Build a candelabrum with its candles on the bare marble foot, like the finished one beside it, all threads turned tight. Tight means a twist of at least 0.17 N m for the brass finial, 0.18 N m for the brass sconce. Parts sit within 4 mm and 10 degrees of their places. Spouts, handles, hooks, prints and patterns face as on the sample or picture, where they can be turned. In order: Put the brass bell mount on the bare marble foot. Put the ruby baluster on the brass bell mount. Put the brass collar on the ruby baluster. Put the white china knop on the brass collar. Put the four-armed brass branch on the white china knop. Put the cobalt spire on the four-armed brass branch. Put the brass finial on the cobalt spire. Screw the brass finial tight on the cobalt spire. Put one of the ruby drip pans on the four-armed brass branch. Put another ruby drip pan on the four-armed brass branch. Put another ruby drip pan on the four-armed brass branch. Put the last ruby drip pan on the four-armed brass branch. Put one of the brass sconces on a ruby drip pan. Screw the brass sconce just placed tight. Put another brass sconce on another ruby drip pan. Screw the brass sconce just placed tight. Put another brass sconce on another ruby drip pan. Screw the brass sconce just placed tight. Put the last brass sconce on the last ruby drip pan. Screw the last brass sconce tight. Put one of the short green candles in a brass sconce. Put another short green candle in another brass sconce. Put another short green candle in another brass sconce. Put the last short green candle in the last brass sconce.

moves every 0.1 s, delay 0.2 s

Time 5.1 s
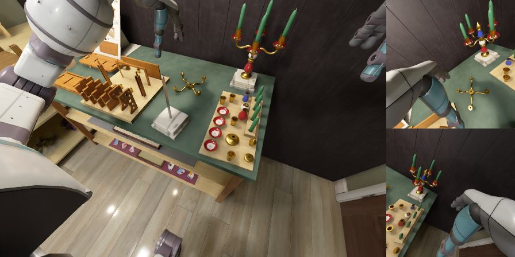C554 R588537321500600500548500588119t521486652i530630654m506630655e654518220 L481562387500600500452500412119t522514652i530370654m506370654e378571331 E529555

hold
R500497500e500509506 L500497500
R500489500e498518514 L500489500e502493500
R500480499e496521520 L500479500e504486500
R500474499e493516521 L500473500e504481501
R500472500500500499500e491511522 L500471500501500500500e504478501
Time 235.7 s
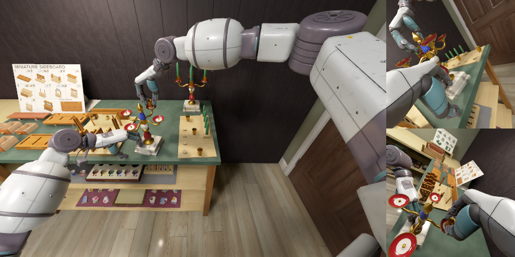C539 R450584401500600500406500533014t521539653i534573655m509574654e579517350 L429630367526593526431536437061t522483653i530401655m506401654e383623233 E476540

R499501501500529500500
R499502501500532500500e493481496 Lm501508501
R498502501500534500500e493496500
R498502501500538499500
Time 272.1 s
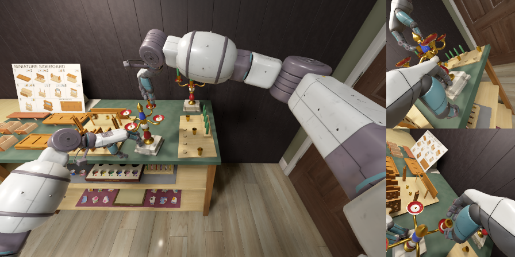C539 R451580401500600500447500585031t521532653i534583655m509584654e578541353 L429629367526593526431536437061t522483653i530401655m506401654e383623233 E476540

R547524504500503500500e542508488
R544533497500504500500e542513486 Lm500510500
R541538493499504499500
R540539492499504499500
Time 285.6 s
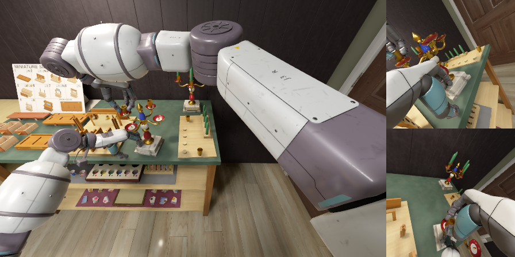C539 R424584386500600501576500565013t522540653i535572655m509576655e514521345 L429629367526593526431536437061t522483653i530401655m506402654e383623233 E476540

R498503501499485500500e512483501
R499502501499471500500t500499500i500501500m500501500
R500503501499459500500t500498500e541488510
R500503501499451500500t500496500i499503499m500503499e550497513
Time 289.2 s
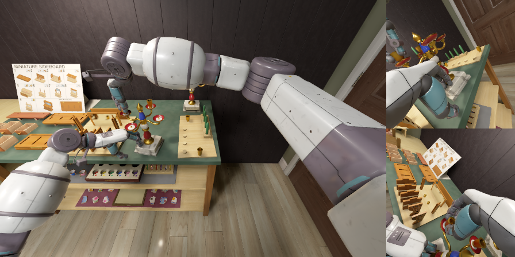C539 R424584386500600499450501587013t521541653i534574655m509575654e555541355 L429629367526593526431536437061t522483653i530401655m506401655e382623233 E476540

R497502502500552498500e444494493
R497502502499553498500e442483489 Lm500509500
R497502502499553498500e442464485
R497502502500548497500t504518494m500493497e447458482
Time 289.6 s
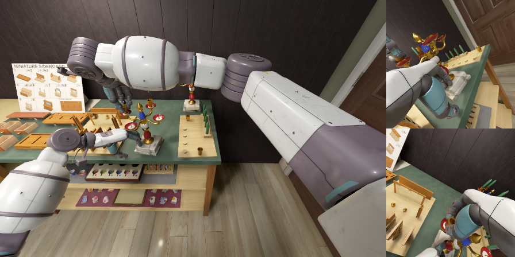C539 R424583386498600500519501598013t521541653i533574655m508575654e537539353 L429628367526593526431536437061t522483653i530401655m506401655e383623233 E476540

R498502502500539497500i499491496e455466483 Lm500508500
R498502502499526498500e470478487 Le500500502
R499502502499512499500i498490497
Rt505519494i498489497m500491497
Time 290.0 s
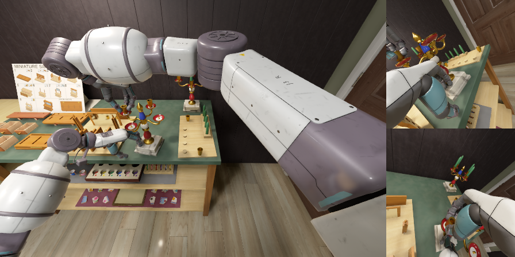C539 R424583386499600501572500569013t521541653i534574654m508575654e518525347 L429628367526593526431537437061t522483653i530401655m506401654e383622233 E476540

Rt505521493i497488496m500490496
hold
Rt503514496i498492498m500494498
R498502502t501505499i500497499m500498499e497497499
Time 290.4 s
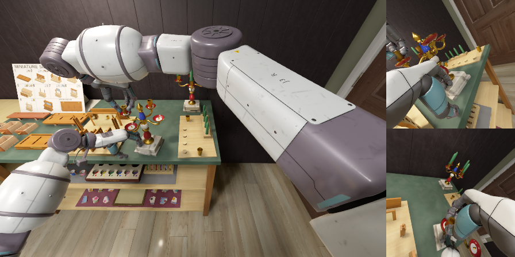C539 R424584386500600501576500565013t521541653i534574655m508575654e514523346 L429629367526593526431536437061t522483653i530401655m506401654e383623233 E476540

R498502502499499500500t500499500i501500500m500501500e498490498
R498503502499489500500e508484501
R498503502499477500500t500499500i500501500m500501500
R499502502499464500500t500499500e536488509
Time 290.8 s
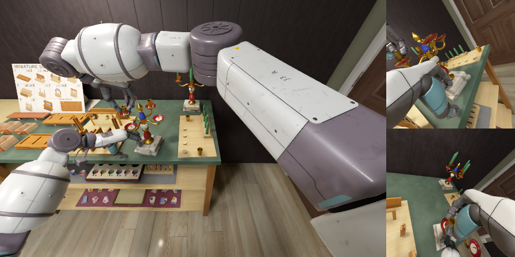C539 R424583386500600500575500566015t521540653i535575655m508576654e514521345 L429629367526593526431536437061t522483653i530401655m506401654e383623233 E476540

R499503502500454501500t500497500i499503500m500502500
R500501502500449501500m500502500
R501502501499448501500
R500501502499448501500t501500500
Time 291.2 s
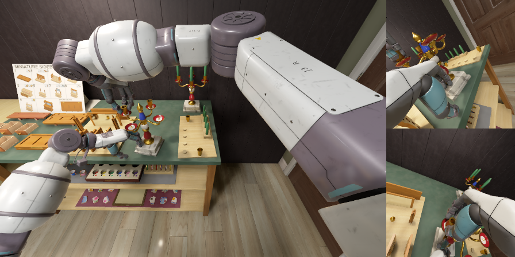C539 R423584386501600500531500595020t521538653i534577655m508579654e526517348 L429630367526593526431536437061t522483653i530401655m506401654e383623233 E476540

R500502502499448501500i500501500e553512509
R501502502499450502500e547511506
R501502503499452502500
R500501503499456502500
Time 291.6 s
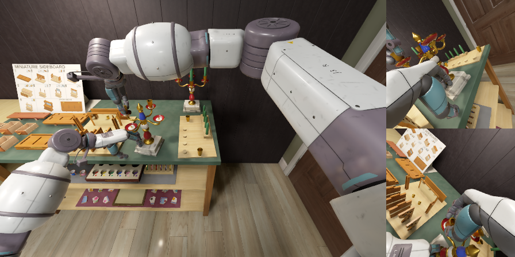C539 R424584386502600500460501592022t522537653i534579655m508580654e547520352 L429629367526593526431536437061t522483653i530401655m506401654e383623233 E476540

R500502504499459502500t500499500m501500500e521517502
R500502504499461501500e513520502
R500502504499462501500e505521502 Lm500509501
R500506503498463500500e496528503 Lm500509501
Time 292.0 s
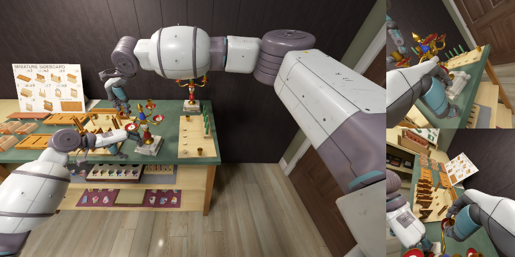C539 R424584386501600501415500552022t522537653i534579655m509580654e559526354 L429630367526593526431536437061t522483653i530401655m506401654e383623233 E476540

R498500504498463501500e486538503
R498503503498460500500e475556501
R499503504498458500500t500501500i500498500m500499500e463558498
R499505503498462500500t500504500i500494500m500495500e460540496
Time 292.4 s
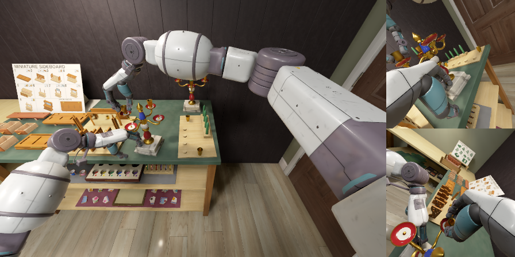C539 R424583386500600501400500502023t522536653i534579655m509579654e558535355 L429629367526593526431536437061t522483653i530401655m506401655e383623233 E476540

R499505502499469499500
R499502501499481499500t500504500m500495500
Rt500509497i499494497m499497498
R500503502499508499500t502521493i498489496m499493496
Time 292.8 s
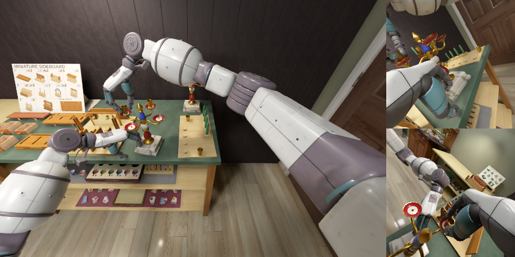C539 R424584387499600501411499455017t522538653i534576655m509575654e545552353 L429629367526593526431536437061t522483653i530401655m506401655e383623233 E476540

R499502502499521499500t502519494i498491497
R500502502500533499500t502519494i498490497 Lm500509500
R499502501500539500500t502520494i498489496m500492497e534491503
R499501501500542500500t503522493i498488496
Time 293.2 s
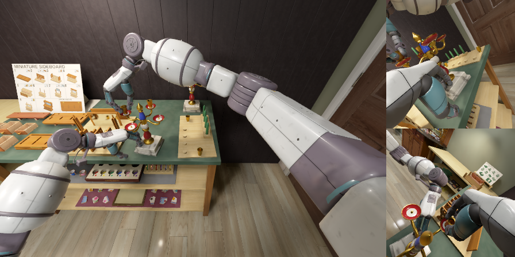C539 R424584387500600500405500469013t521540653i534574655m508574653e546552354 L429629367526593526431536437061t522483653i530401655m506401655e383623233 E476540

R499502501500542500500t503524491i497487495m500490496
R498502501500542500500e514494500 Lm501508500
R498501501500542501500t503523492i497488496m499490496
R498501501500542500500t503522492i498488496m499491496
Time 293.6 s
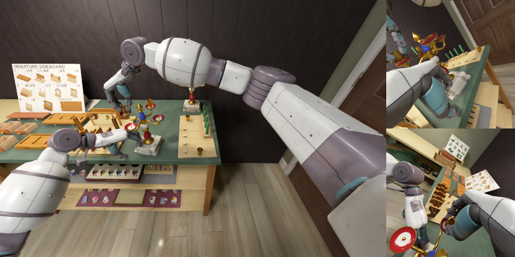C539 R424584386501600500404501526013t521541652i534574654m509574653e557547354 L429629367526593526431536437061t522483653i530401655m506402654e383623233 E476540

R498502501500543500500
R497502501500546499500t504521493e477488500
R497502501500549499500i498489496 Lm500508501
R497502502500551498500t504520494m500492497e457488498
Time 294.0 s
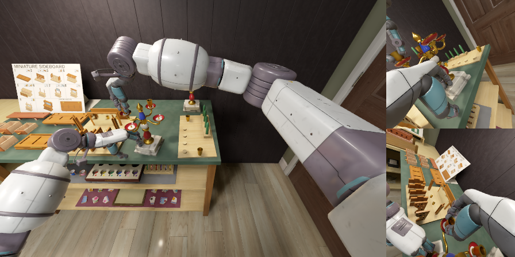C539 R424584386499600499435500576012t521541652i534574654m508574653e557545354 L429629367526593526431536437061t522483653i530401655m506401654e383623233 E476540

R497502502500552498500
R497502502500552498500e445493493
R496502501500552498500e444479490
R496503501500552498500e443460486 Lm501509501
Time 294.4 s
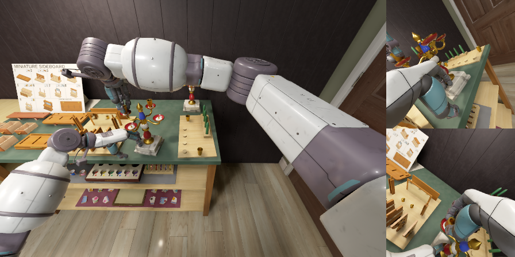C539 R424584386499600499491501600013t521540653i534573654m508574653e542541354 L429629367525593526431536437061t522483653i530401655m506401654e382623233 E476540

R497503502500549498500e447454483
R497502502499540498500t504519494i498490497m500493497e455463483
R497502502499528498500e467476486 Le501499502
Rt504518494
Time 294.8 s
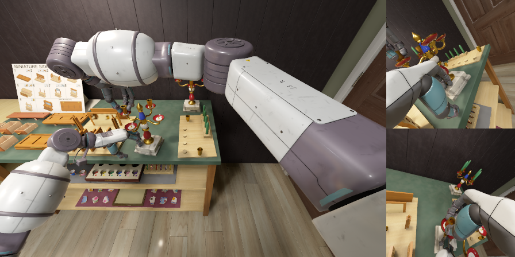C539 R424584386499600500558501582013t521541653i534573654m508574654e522529349 L429629367525593526431536437061t522483653i530401655m506401654e382623233 E476540

R498502502499504499500
Lm500509501
hold
Rt503514496i498492497m500494498
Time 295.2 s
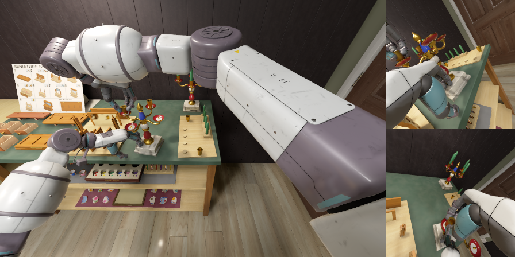C539 R424584386500600500576500565013t521541653i534574655m509575654e514523346 L428629367525593526431536437061t522483653i530401655m506401654e383623233 E476540

Rt501505499i499497499m500498499e499496499
R498503502t500499500i500501500m500501500
Re499493498
Rt500499500
Ri500501500m500501500
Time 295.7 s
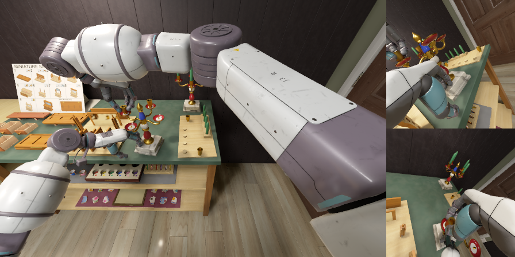C539 R424583386500600500576500565015t521540653i534575655m509576654e514522345 L429629367526593526431536437061t522483653i530401655m506401655e383623233 E476540

Rt500498500i500502500m500502500 Lm500508500
R498502502i500503500
Rm500502500
R499502502500500500500i500501500
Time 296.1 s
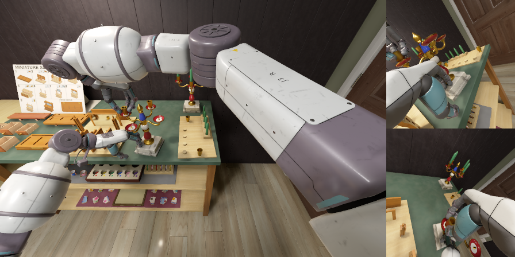C539 R423585387500600500576500565018t520539653i534577655m509578654e513522345 L428630367526593526431536437061t522483653i530401655m506401655e383623233 E476540

R499502502500499500500
R499502502500490500500i500499500e509491502
R499502502500479500500m500499500
R500501502500465500500e535487509
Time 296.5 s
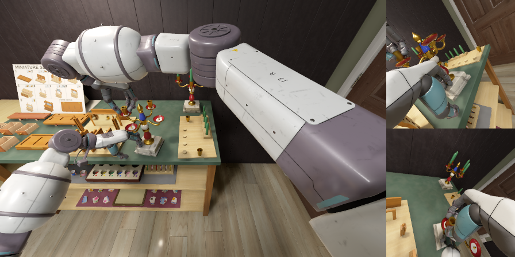C539 R423585387500600500576500565021t520537653i534579655m509579654e514522345 L429630367526593526431536437061t522483653i530401655m506401654e383623233 E476540

R500501502499455501500
R501501502499449501500
R501502502500448501500m500499499
R500501502500448501500
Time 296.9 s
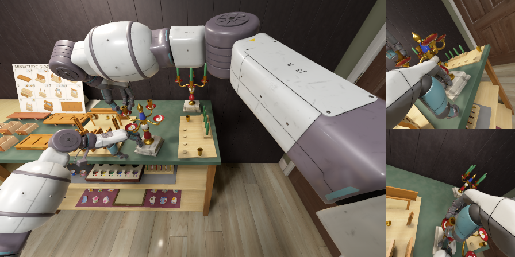C539 R423585386501600500541500591021t520537653i534578655m509579654e525517348 L429630367526593526431536437061t522483653i530401655m506401654e383623233 E476540

R500501502499448501500e553512509
R500502503499450502500e548511506
R501502503499453502500
R500501503499456502500
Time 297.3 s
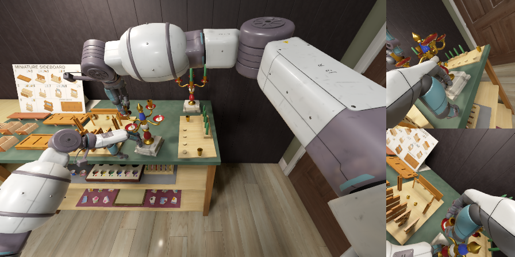C539 R424584386502600500471501596020t520537653i534578655m509579653e546520352 L429630367526593526431536437061t522483653i530401655m506401654e383623233 E476540

R500502503499459501500t501500500i500502500m500500501
R500502504499461501500e514519502
R499502504499462501500e506521502
R499502504498463501500e499524502
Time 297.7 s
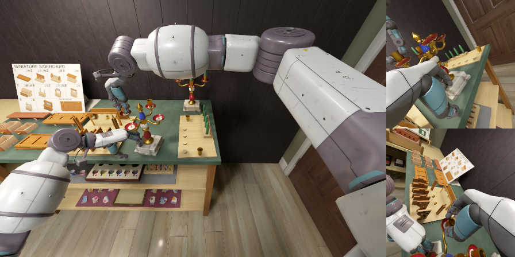C539 R424584386502600501420501560021t520537653i534578655m509579654e558525353 L429629367526593526431536437061t522483653i530401655m506401654e383623233 E476540

R499504504498462501500t500499500i499500500m500501500e488536503
R498502504499460501500e477551502
R499503504499458500500i499498499m501500500e464559499
R499505503498461499500i500495499m500496500e459544496 Lm501508501
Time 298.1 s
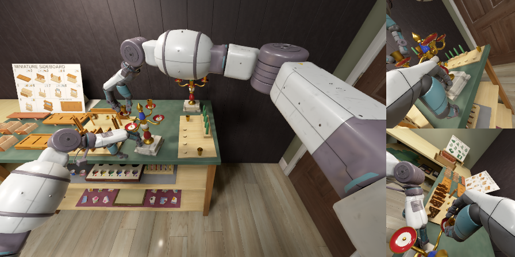C539 R424584386501600501401501512022t521537653i534580655m509579654e558535354 L429629367526593526431536437061t522483653i530401655m506401654e383623233 E476540

R499504503498467499500t500499500i500495500
R499502502499478500500m500495500
Rt501504499i500499499m500499499
R500503502499506499500t502516496i499495497m500495497
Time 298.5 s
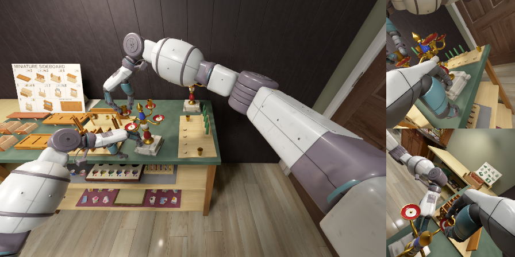C539 R424584387500600500408500460020t521536653i534577654m509576654e545551353 L429629367526593526431536437061t522483653i530401655m506401654e383623233 E476540

R500502502499519499500t503527492i498489496m499490495
R500502501500530499500t504531488i498486495m499487494
R499501501500538500500t504530488i497485495m499487494e534492503 Lm500509501
R498501501500542500500t504531488i497483494m499486494
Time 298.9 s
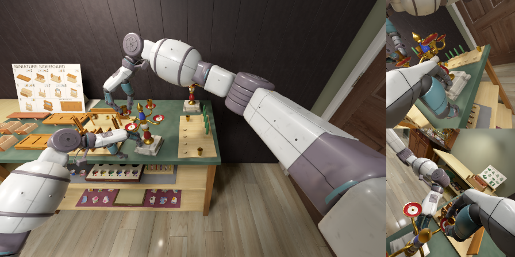C539 R424584387500600499407500462014t521540652i534575654m509574653e545552353 L429629367526593526431536437061t522483653i530401655m506401654e383623233 E476540

R498501501500542500500t504530488
R498502501500542500500t504529488i497484494e515493500
R498502501500542500500t504528490i497486495m500488495
R498502501500542500500t504526490i498487495m500489495
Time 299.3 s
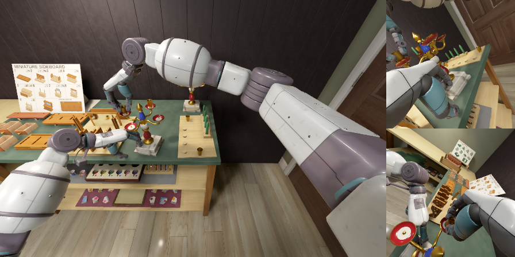C539 R424584387501600500401501516012t521541652i534575654m508573653e557548354 L428629367526593526431536437061t522483653i530401655m506401655e382623233 E476540

R497502501500543500500t504525491i498487496m500490496 Lm500508500
R497502501500545500500t504523492i498488496e479489501
R497502501500548499500t504522492i498489496m500491496
R497502502500551499500t504521493m500492496
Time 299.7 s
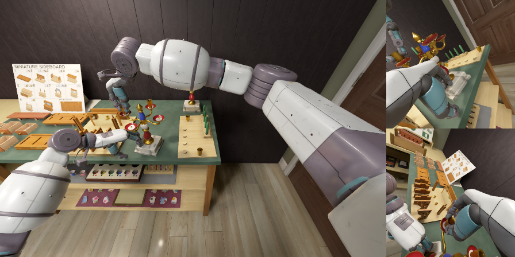C539 R424584386500600499427501568012t520541652i534574654m508573653e557546355 L428629367526593526431536437061t522483653i530401655m506401655e383623233 E476540

R496502502500552499500e451492496
R496502502500552498500i498490497m500492497e446492493
R496502502499552498500e443482490
R496503502499553498500e443465487 Lm501508501
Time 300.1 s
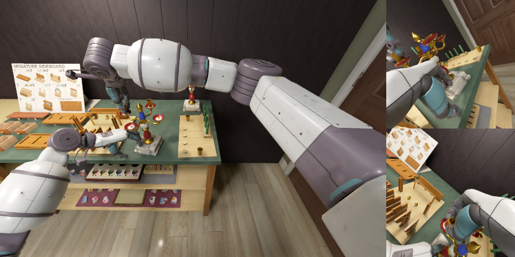C539 R424584386499600499487501599012t520540652i534574654m508573653e544542354 L429629367525593526431536437061t522483653i530401655m505401654e383623233 E476540

R496503502500550498500t505521493e445452483
R497502502500542498500e453461483
R497502503499530498500e466473485 L500517500m501508502
R498503502499516499500t505519494
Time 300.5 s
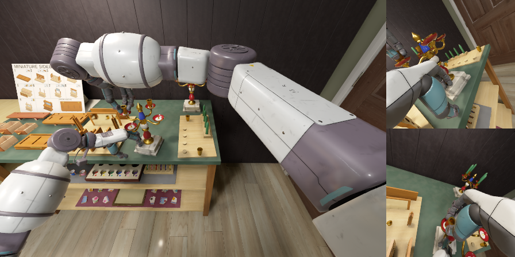C539 R424584386499600500555501583012t520541652i534574654m508573654e523531350 L428629367525593526431536437061t522483653i530401655m505401654e382623234 E476540

R498502502499506499500
hold
hold
Rt503512497i498494498m500494498e497496499
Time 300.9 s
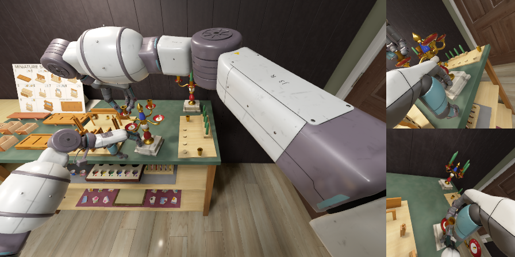C539 R424584386500600501576500565012t520541652i534574654m508574654e514524346 L428629367526593526431536437062t522483653i530401655m506400655e383623233 E476540

R498503502499498500500t501503499i500498499m500499499e501488498 Lm500508500
R498503502499489500500t500499500i500501500m500501500e508482501
R498502502499477500500 L501517501m500509500
R500504502499463500500t500499500i500501500m500500499
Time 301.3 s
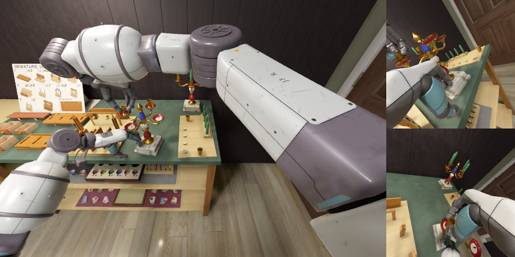C539 R424584386500600500576500565014t520540652i534575654m508574654e514522346 L428629367526593526431537437062t522483653i530401655m506401655e383623233 E476540

R499501502499454500500t500499500i500501500m500501500e548489511 L501516501m501509501
R500502502499449500500t500498500i500502500m500502500e555499513
R500502501499448501500
R500502502499448501500e557510511
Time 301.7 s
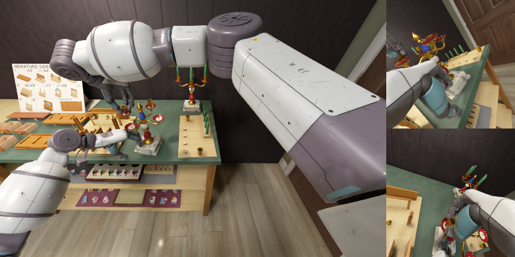C539 R424584386501600500540500592017t520538653i534577654m508576654e527517348 L429629367526593526431537437061t522483653i530401655m506401654e383623233 E476540

R501504502499448501500
R500502503499450501500t500501500e545512506
R500502503499453501500
R500502503498457501500
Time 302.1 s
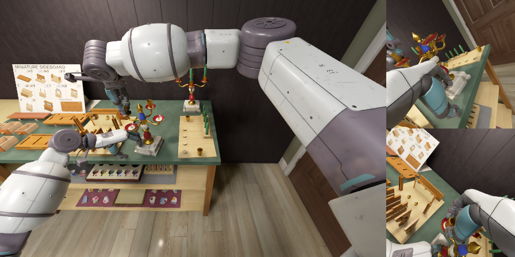C539 R424585386502600500469500595020t520537652i534578655m508578654e547520353 L428630367526593526431536437061t522483653i530401655m506401654e383623233 E476540

R500501504498460502500t501500500i500501500m500501500e522517502
R500502504498461502500e513519502
R500502503499462501500e506522502
R500504503499463500500
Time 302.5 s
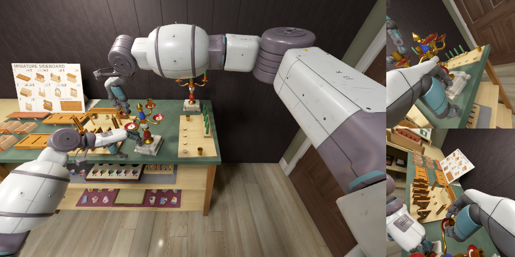C539 R424584386501600500419501559020t520538653i534578654m508578654e559525353 L429629367526593526431536437061t522483653i530401655m506401654e383623233 E476540

R498504504499462500500m501500500e488537502
R498503504498460500500t500499500e476552501
R499504503498458500500t501499501i499499500e463558499
R499505503498461500500t501499500i499496500m500496500e458542497 Lm500508501
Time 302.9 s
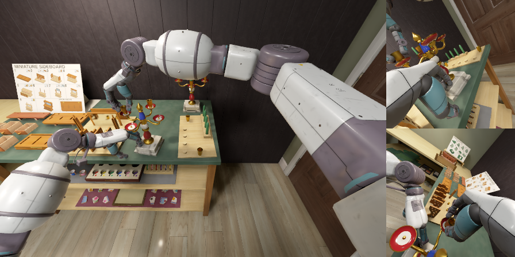C539 R424584386501600501401500511021t521538653i534579655m508579654e558536355 L429629367525593526431536437061t522483653i530401655m506401654e383623233 E476540

R499504502498467500500t501499500i500495500
R499502501499479499500t500499500i500495500m500496500
R499503501t500502500i500499500m500501500
R500503502499507499500t501513497i499495498m500497498 L501516500
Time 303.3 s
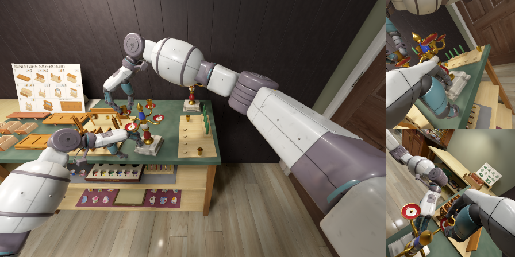C539 R424584387499600500409499459020t522536653i534577655m509576654e545552353 L429629367526593526431536437061t522483653i530401655m506401654e383623233 E476540

R500503502499520499500t502525493i498490496m500491496
R500502502499532499500t503528490i498487495m499488495
R499502502500539500500t504528489i498486494m499487494e533492503
R499502501500542500500t504529488i497485494m499486493
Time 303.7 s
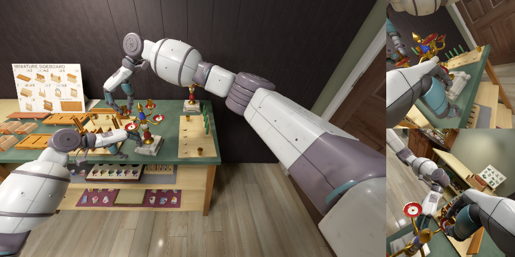C539 R424584387500600500407500463014t521540652i534575654m509575653e546552354 L429629367526593526431536437061t522483653i530401655m506401654e383623233 E476540

R499501501500542501500t504528489m500488494
R498501501500542501500t504526490i497486495e515493500
R498501501500541500500
R498501501500541500500t504524491i498487495m499489495
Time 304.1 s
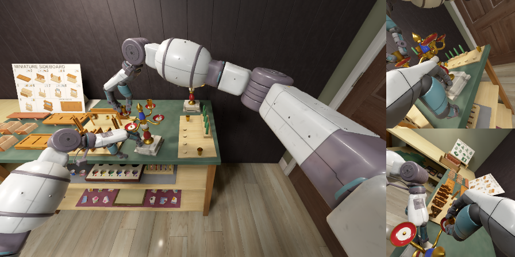C539 R424584386501600500402501518012t521541652i534575654m509574653e557548354 L429629367526593526431536437061t522483653i530401655m505401654e383623233 E476540

R498502501500543500500t504523491 Lm501507501
R497502501500546500500t504523492i497488496e477489501
R497502502499549499500t504522492m500490495
R497501502499551499500e457489498
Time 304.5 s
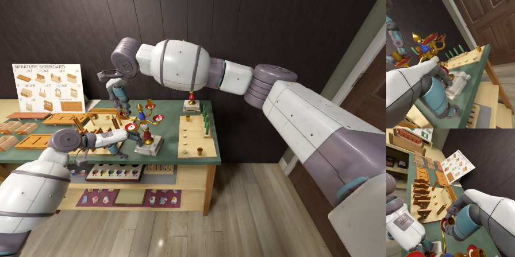C539 R424585386500600500428500569013t521541652i534575654m508574653e557546355 L429629367526593526431536437061t522483653i530401655m506401654e383623233 E476540

R497502502500552498500
R497502502500553498500e445493493
R497502502500553498500e443482491
R497502502499552498500e444460487
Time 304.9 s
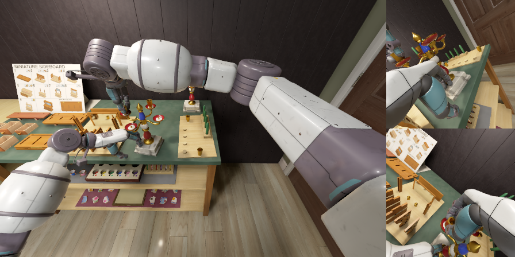C539 R424585386499600499488501599013t521541652i533575654m509574653e543542354 L429629367525593526431536437061t522483653i530401655m506401654e383623233 E476540

R497502502499549498500e447451483
R497502502499541498500t505524491m499489495e454459482
R498502502500529498500e466476486
R498502502499515499500 L501517500
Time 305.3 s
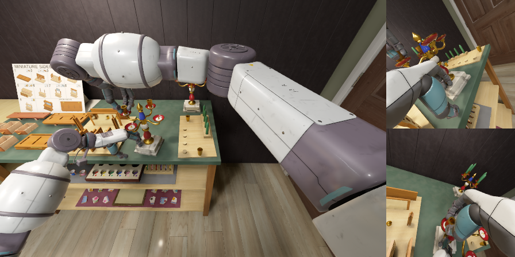C539 R424585386499600499556501583013t520541652i533575654m509575653e523530349 L429629367525593526431536437061t522483653i530401655m506401654e383623233 E476540

R499502502499505499500
Rt505525491i498486495m500488495
hold
Rt504521493i498488496m500490496
